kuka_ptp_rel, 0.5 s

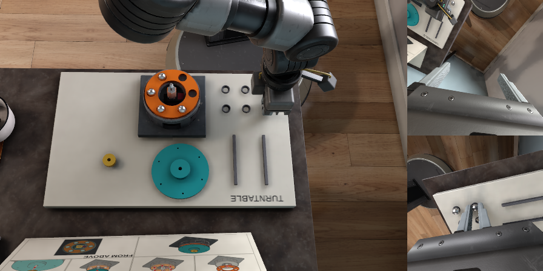R joints 89 15 -116 107 -65 -8 -79, 449 -124 786, 0 0 -100, 98 -19 0, 14. L joints 138 -4 -145 86 -32 51 -167, 566 79 1103, 0 0 -100, -17 98 0, 110. Torso joints 708. Camera 782 -359 1564, -35 11 -93, 21 98 3

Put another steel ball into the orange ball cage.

R: PTP_REL {A1 4.05, A2 3.03, A3 1.75, A4 5.93, A5 -2.30, A6 2.20, A7 2.67}
R: GRIP(0.3)
L: PTP_REL {A1 0.02, A2 -0.08, A3 0.05, A4 -0.01, A5 -0.03, A6 0.02, A7 0.07}
